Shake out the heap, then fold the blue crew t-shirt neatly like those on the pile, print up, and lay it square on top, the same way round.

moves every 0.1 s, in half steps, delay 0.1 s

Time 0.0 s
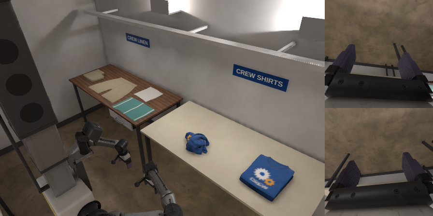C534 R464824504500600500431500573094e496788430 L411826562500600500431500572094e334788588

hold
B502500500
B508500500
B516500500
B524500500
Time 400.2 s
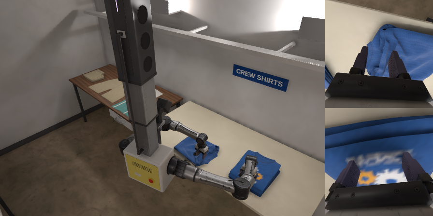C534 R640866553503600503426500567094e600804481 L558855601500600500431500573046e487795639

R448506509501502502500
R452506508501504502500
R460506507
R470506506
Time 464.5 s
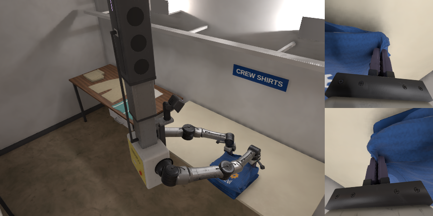C534 R655860575515598514416520449004e584806519 L618860611514598513566481572003e532801615

hold
hold
L500500500
R503500501500500500512 L502500499500500500513
R506500504 L506498504
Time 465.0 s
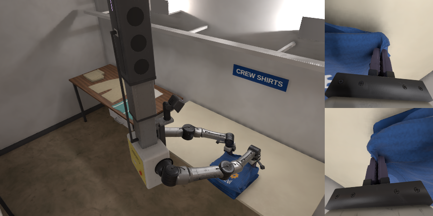C534 R655860575515598514416520449004e584806519 L618860611514598513566481573003e532801615

R507498508 L509498508
R506498506 L506498506
R503498503 L503500501
hold
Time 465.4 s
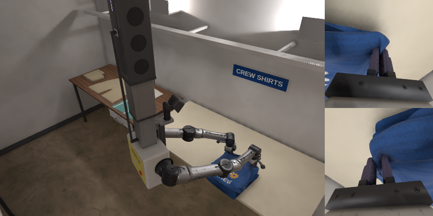C534 R656860576515598514416520449016e583805523 L620860612514598513566481573011e533801610

hold
hold
hold
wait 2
R506498504500500500514 L505498502500500500514
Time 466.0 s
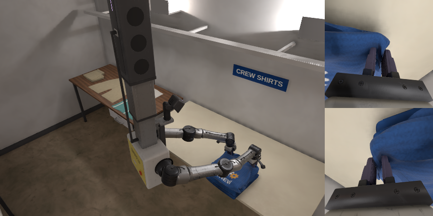C534 R657860576515598514416520449016e583804523 L620860612514598513566481573016e533801610

R510498509 L504498507e506498432
Le506500443
hold
hold
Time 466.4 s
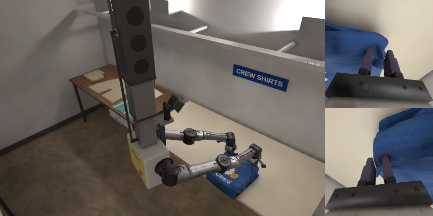C534 R658859577515598514416520449023e581802530 L620860613514598513566481573030e533800601

R500500500
hold
L500500500
hold
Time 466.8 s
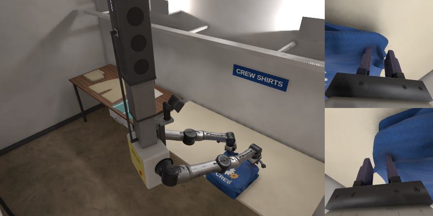C534 R658859577515598514416520449030e581802530 L620859613514598513566481572030e533801600

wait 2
R503500503500500500512 L501500502500500500512e500498517
Re483486544 Le499498528
R500498506 L499498504
hold
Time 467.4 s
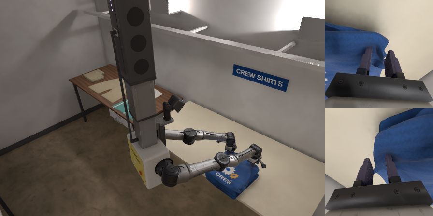C534 R658859578515598514416520449030e579801535 L620860613514598513566481572035e533800603

hold
hold
hold
hold
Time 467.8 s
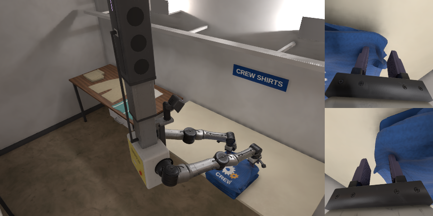C534 R658859578515598514416520449042e579801535 L620859613514598513566481573042e533800603

L500500500
hold
hold
R501484502502500499505e520504455 L500482500502500499504e495492546
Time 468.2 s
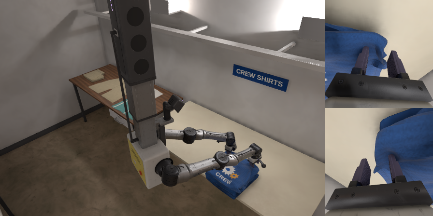C534 R658859578515598514416520449042e579801535 L620859613514598513566481573042e533800604

R498468501501502497500e531506424 L500466500501500497500e494480574
R497454492501504497512e530500420 L499450503501500496512e489472580
R492440490506506498500 L487442500499502496500e490466582
R487430479506510500513 L473434503497502497520e481460593
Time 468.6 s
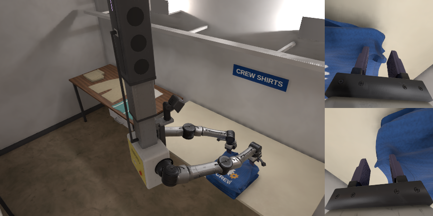C534 R658853578517597515416522450049e584801524 L620853613515598514566479572042e533797615

R482430466505516502500 L451436506494504496500
R480436454503520503508 L434442510490504497512
R474446443504522505500 L417452518489504498500
R472452436504524505506 L412466520487506498506
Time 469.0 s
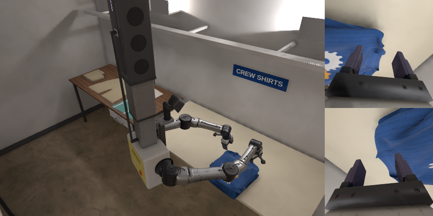C534 R655839571518597516411523460070e588798506 L611840614519598511567479571070e526789638

R473466433506528506500 L414482519486506496500
R472476436506530506506 L419496517484504497505e434504586
R472484436506532506500 L424502518482504498500e437506575
R472486436506532506505 L426504519482504498506
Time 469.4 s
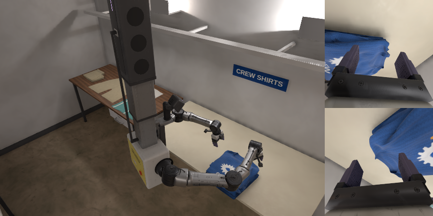C534 R650832560518597517405522476080e588797488 L596835618522598503569483571080e513788659

R472490436508534506500 L426506519484504495500
R471490434508532506505 L426510519484504495504
R472494436506530506500 L432512517484504497500
R473496441506528506500 L440514516484504497503
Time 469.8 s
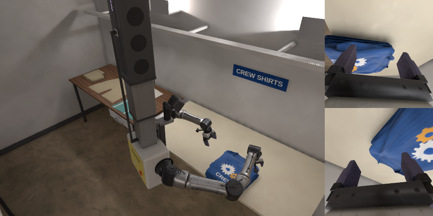C534 R643829546519597517402520501091e586798472 L580836621525596491570488570091e499791673

R479498452504522505500 L452512514489504498500
R485500463503516503500 L464510512491502499500
R492500482 L481506507
R498500494501504502500
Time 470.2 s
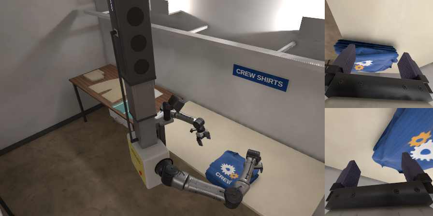C534 R638828534519596518403516520092e582798461 L567839625527594480572494569094e487794680

hold
hold
hold
R501500502500498500500 L498500501
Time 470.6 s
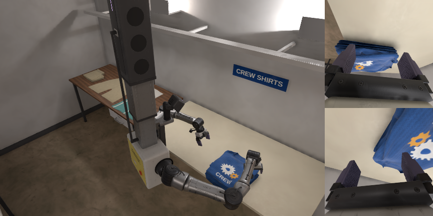C534 R638828533519597518404515522092e582798460 L567839625527594480572494569094e486795680

R500500506 L497500503 B500500498
R500500513500498500500 L494500508500498500500 B500500495
R501500516500498500500 L493500511500496500500 B500500493
R503500520500496500500 L489500512 B500500492
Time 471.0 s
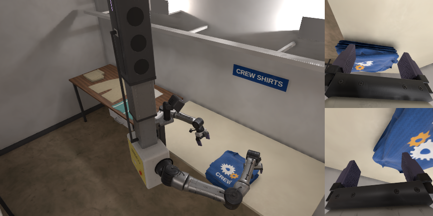C534 R638828534519597518404515522092e582799461 L566839625527594480572494569094e487795681

R502500525500496500500 L488500515500496500500 B500500491
R500500530500494500500 L486500520500494500500 B500500489
R501500534500494500500 L484500520500494500500 B500500487
R500500538500494500500 L482500521500494500500 B500500485
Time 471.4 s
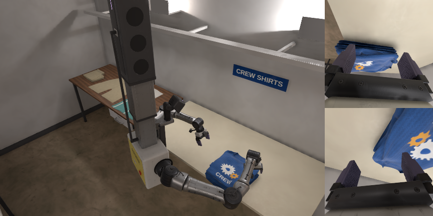C534 R638828534519597518403515521092e581799461 L566839626527594480571494570094e487795682

R502500542500494500500 L481500525500494500500 B500500483
R501500546500494500500 L479500526500494500500e470490517 B500500482
R502500548500492500500e513494538 L478500529500492500500 B500500481
R500500551500492500500 L477500531500492500500 B500500480
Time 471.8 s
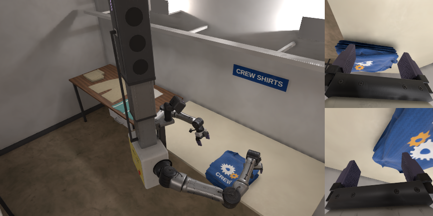C534 R638828534519597518403515522092e580799463 L566839625527594480572494569094e488794683

R504498554500492500500 L475500532500492500500 B500500479
R502500556500490500500 L471500533500490500500 B500500478
R501500559500490500500 L472500535500490500500 B500500477
R501500559500490500500 L472500535500490500500 B500500476
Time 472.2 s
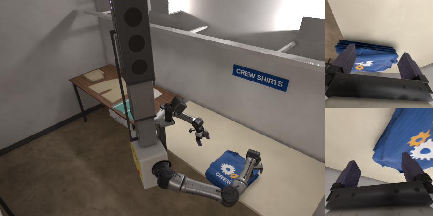C534 R638828534518597518403514521092e578798465 L566839626527594480571494570094e489793685

R502500561499490498500 L470500536500490500500 B500500475
R503500563499490498500 L470500536500490500500 B500500475
R501500565500490500500 L471500538500490500500 B500500475
R501500565500490500500 L471500538500490500500 B500500475
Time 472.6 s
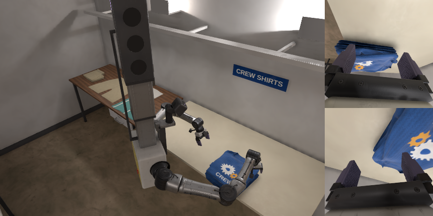C534 R638828534519597517403515521092e575798467 L566839626528594480571494570094e491793687

R501500563500490500500 L469500538500490500500 B500500475
R501500563500490500500 L468502536500490500500 B500500475
R501500563500490500500 L470500536500490500500 B500500475
R501500563500490500500e509490552 L470500536500490500500 B500500476
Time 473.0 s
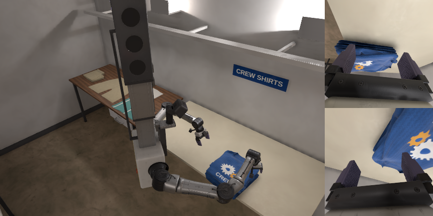C534 R638828535518597518403515521092e572798470 L566839626528594480571494570094e492792689

R502500561500490500500e509488550 L473500537500490500500 B500500476
R501498559502490499500 L472500535500492500500 B500500477
R501500557500492500500 L474500534500492500500 B500500477
R502500554500492500500 L473500533501492502500 B500500478
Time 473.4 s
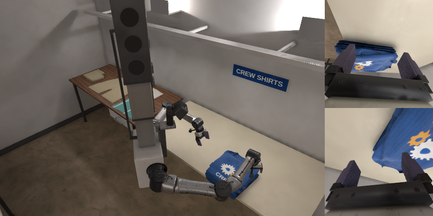C534 R638828535518597518403515521092e569796473 L566839626528594480571494570094e493792690

R500500551500492500500 L474500530501490502500 B500500479
R502500548500492500500 L478500529500492500500 B500500481
R500500544500492500500 L479500526500492500500 B500500482
R500500544500494500500 L479500526500494500500 B500500483
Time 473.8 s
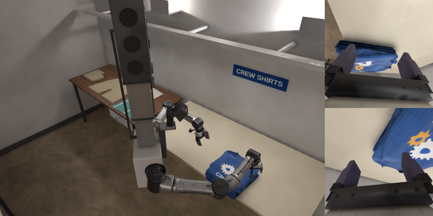C534 R638828535518597518403514521092e566795476 L566839626527594480571494570094e494791691

R503498539499494498500 L481500524500494500500 B500500485
R501500534499494498500 L484500520500494500500 B500500486
R502500529500496500500 L487500517500494500500 B500500488
R500500525500496500500 L488500515 B500500489
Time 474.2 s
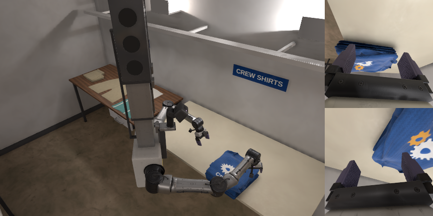C534 R638828535519597518403515521092e564794479 L566839626527594480571494570094e494790691

R501500523500496500500 L489500512500498500500 B500500491
R500500519 L491500511500498500500 B500500493
R500500513500498500500 L494500508500498500500 B500500495
R500500506 L498500505500498500500
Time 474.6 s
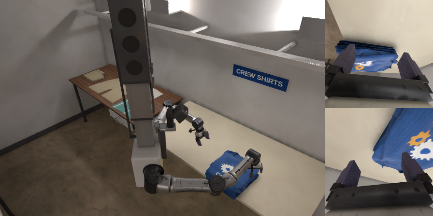C534 R638828535519597518403515521092e562794481 L566839626527594480572494570094e494789691

L498500501 B500500499
R501500502
hold
hold
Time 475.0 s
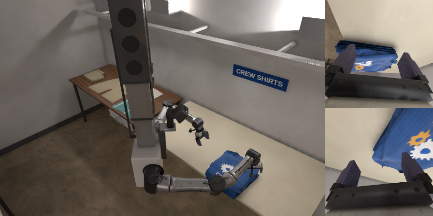C534 R638828535519597518403515521092e562794481 L566839626527594480571494570094e494789691

hold
R478500484503506501500 L502504495
R451502468503512501500 L506510487498500501500
R427508453505520502500 L509516478496502501500
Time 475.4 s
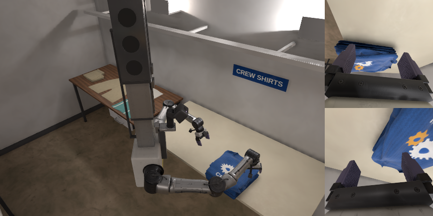C534 R635828533519597518404514524092e562795479 L566839626528594480571494570094e495789691

R414510452508524504500 L511520475496502499500
R404516455508526504500 L513520476496500499500
R400520462508526504500 L513520476496500499500
R401524471508526506500e462534420 L514520474494502502500
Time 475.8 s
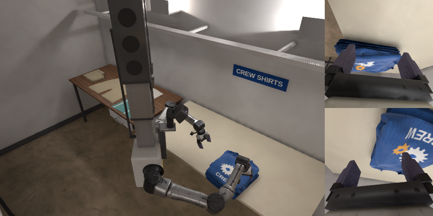C534 R617830524521596519409512540092e557803456 L569843620527593477572497570094e499791690

R403526476508526506500e464528432 L514520472
R407532488508524506500 L514520472
R408538496506522504500 L512518473497500499500
R405544507506522504500 L512518475
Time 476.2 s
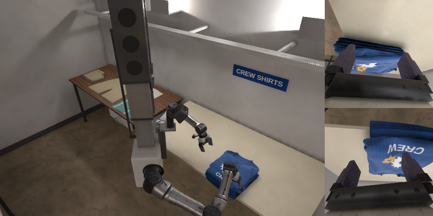C534 R597836520522595520418507556092e549810442 L572848615526593474572499569094e505794688

R404550516506520506500 L512518473498500501500
R410554522506518504500 L510516473
R419554528506518504500 L511514475
R433546527503514503500 L509512482
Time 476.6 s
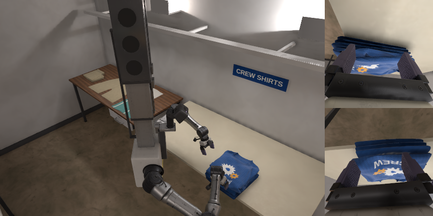C534 R578847523523595521427503568092e544819438 L574851609526593473572500569094e510796685

R451536523503510503500 L506508487
R475520513 L504504492
hold
hold
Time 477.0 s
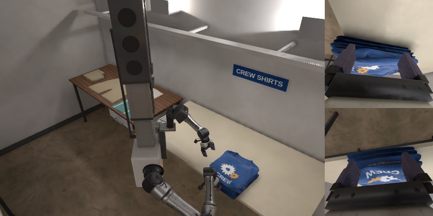C534 R569853527522595521431500572092e541825439 L575853607526593473572500569094e513798683

hold
hold
R500508500e502504499 L500508500e502504499
R500524500e502520499 L500524500e502520499
R500542500e500538500 L500540500e500538500
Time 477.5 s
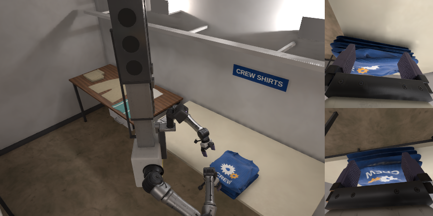C534 R570853527522595521431500572092e541826439 L575853607526593473572500569094e514798683

R500552500e498548501 L498552501e500546500
R500552500e498548501 L498552501e502548499
R500548500e498548501 L500548500e502546499
R500544500e500544500 L502544499e500544500
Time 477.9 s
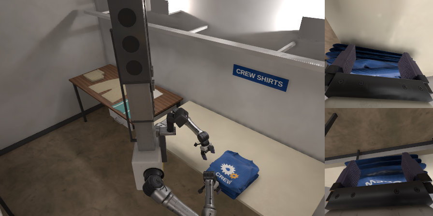C534 R570863527522595521431500572092e541835439 L575863607526593473572500569094e514807683

R500542500e500542500 L500542500e500544500
R500534500e503538501 L500534500e500540500
R500518500e504526501 L500520500e500526500
hold
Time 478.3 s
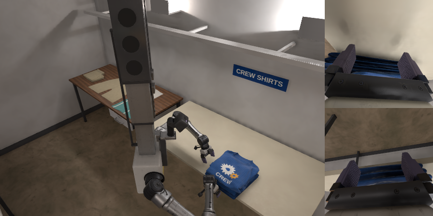C534 R570872527522595521431500572092e541844439 L575872607526593473572500569094e514816683

hold
L500500500
hold
hold
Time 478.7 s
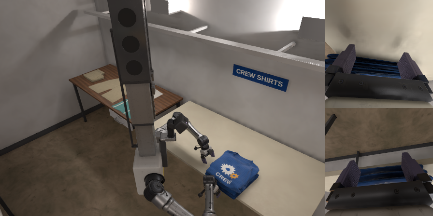C534 R570872527522595521431500572092e542845439 L575873607526593473572500569094e514817683

R504508505 L506506492
R512514511 L517512481
R519520517 L526518472501502502500
R522522522500502500500 L533520466
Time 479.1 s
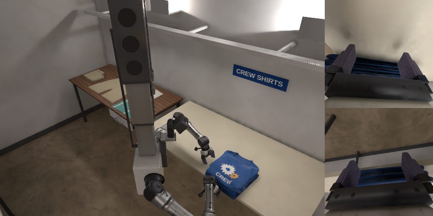C534 R571874528522595521431500572092e542846440 L576874605526593473572500569094e516818682

R522516522 L531516468
R520508521 L525508474
R517502518 L520502478
R513502514 L517502481
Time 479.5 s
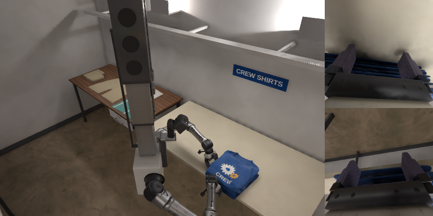C534 R575877533522595521432500573092e544847445 L583877599525593473573500568094e524821676

R511500509 L514500487
R506500506 L508500491
R503500503
hold
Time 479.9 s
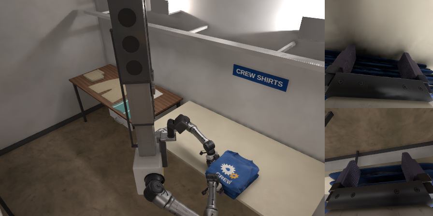C534 R578877535522595521432500573092e545847448 L585877595525593473573500568094e527822674

hold
hold
R506500498 L506500500
R514500497 L514500497
R520500497 L520500495
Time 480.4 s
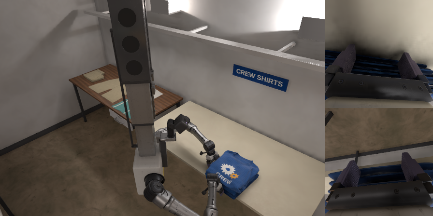C534 R578878535522595521432500573092e545847448 L586877595525593473573500568094e527822673

R525500498 L524500496
R527500497 L528500495
R528500497 L528498497
R530500496 L530498494498500501500
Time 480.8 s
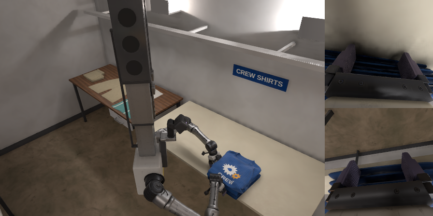C534 R582878534522595521432500573092e546846448 L590877595525593473573500569094e530822671

R530500496 L530498494
R528500495 L528500497
R528500495 L528500497
R527500497 L528500497
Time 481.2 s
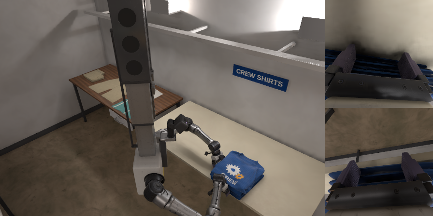C534 R589878533522595521432500573092e547845449 L596877594525593472573501568094e533823668

R528500497 L528500495
R527500497 L526500495
R524500496 L524500496
R520500497 L520500497
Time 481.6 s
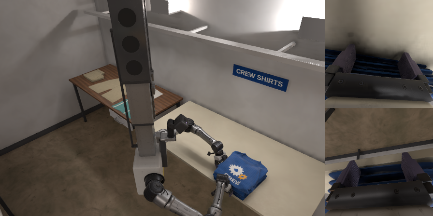C534 R594878533522595521432500573092e548844450 L602877593525593472573501568094e536823665

R516500499 L516500499
hold
hold
hold
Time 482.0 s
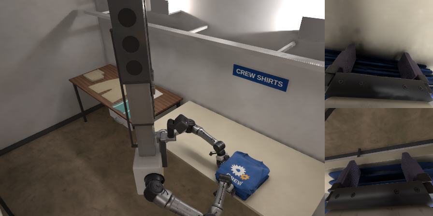C534 R597878532522595521432500573092e548844451 L605877592525593472573501568094e537824663

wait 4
R508500499 L508500497
R516500499 L516500497e509496490
R527500497 L526500495e516494484
R532500495 L532500495
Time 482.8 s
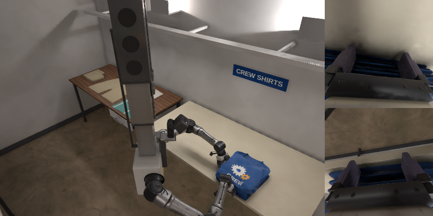C534 R599878532522595521432500573092e548843452 L606878592525593472573501569094e538823663

R534500495 L536498494
R534500495 L536498494
R537500496 L536498494
R537500496 L536498494
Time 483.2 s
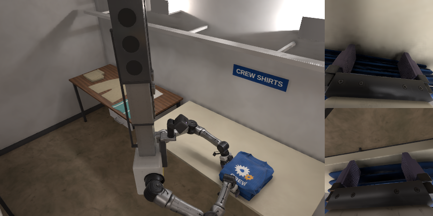C534 R605878531522595521432500573092e550842454 L613878591525593472573501569094e542823658

R537500496 L537498496
R535500496 L536498494
R537500496 L536498494
R536500494 L536498494
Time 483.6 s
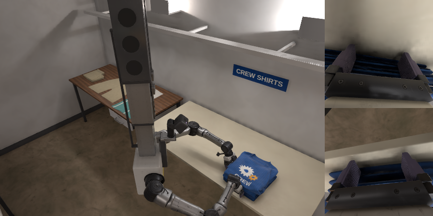C534 R613878530522595521432500573092e552841457 L621878590525593472573501569094e546824653

R537500496 L537498496
R537500496 L537500496
R537500496e510484518 L536500494
R534500495 L536500494
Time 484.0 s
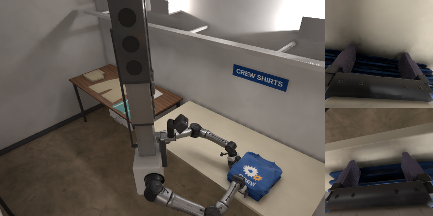C534 R621878529522595521432500573092e553839461 L628878589525593472573501569094e549825647

R534500495 L536498494
R537500496 L534498495
R537500496 L535500496
R537500496 L536500494
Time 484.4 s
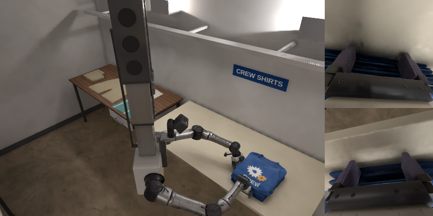C534 R628878528522595521432500573092e555836465 L636878588525593472573501569094e553825640

R537498496500500500503 L536500494
R536498494 L536498494
R535500496 L536498494
R535500496 L536500494
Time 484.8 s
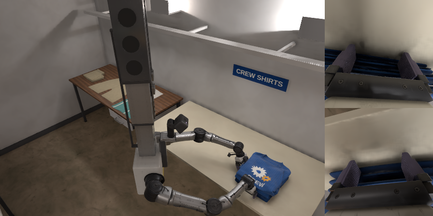C534 R635877527522595521432499573092e557833472 L643878587525593472573501569094e557825631

R532500495 L534500495
R530500496 L532498495
R527500497 L526498495
R518500498 L518498498
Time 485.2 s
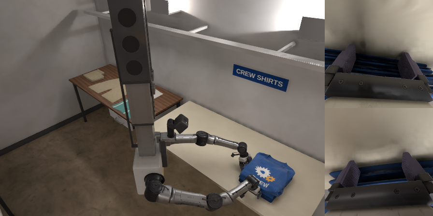C534 R642877526522595521432499573094e559830479 L650878586525593472573501569094e560824619

R510500499 L510500499
hold
hold
R501500502
